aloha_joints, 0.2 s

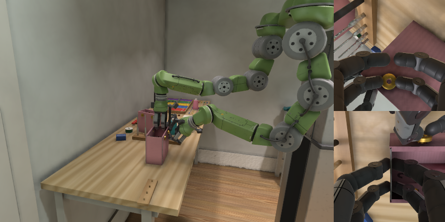R joints -12 15 53 34 44 -127 -32, 590 -91 124, 0 -1 -100, 1 100 -1, 0, tips 18 -3 146, 18 8 146, -18 8 145, -18 -4 145. L joints -29 -20 30 92 18 -55 -29, 526 -61 101, 68 -43 -59, -5 77 -63, 3, tips 19 12 128, 18 -7 126, -18 -15 131, -18 16 131. Torso joints 785. Base. Camera 403 958 487, 14 -96 -25, -99 -15 2
[-0.503, -0.353, 0.518, 1.604, 0.322, -0.963, -0.504, 0.03, 0.019, 0.012, 0.128, 0.018, -0.007, 0.126, -0.018, -0.015, 0.131, -0.018, 0.016, 0.131, -0.212, 0.263, 0.923, 0.585, 0.773, -2.211, -0.565, 0.00, 0.018, -0.003, 0.146, 0.018, 0.008, 0.146, -0.018, 0.008, 0.145, -0.018, -0.004, 0.145, 0.785, 0.000, 0.000, 0.000]

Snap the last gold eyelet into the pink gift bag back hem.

[-0.494, -0.337, 0.544, 1.588, 0.368, -1.051, -0.476, 0.02, 0.019, 0.012, 0.128, 0.018, -0.007, 0.126, -0.018, -0.007, 0.126, -0.018, 0.007, 0.126, -0.212, 0.260, 0.921, 0.588, 0.769, -2.207, -0.568, 0.00, 0.018, 0.017, 0.133, 0.018, -0.022, 0.127, -0.018, -0.021, 0.128, -0.019, 0.022, 0.129, 0.784, 0.000, 0.000, 0.000]
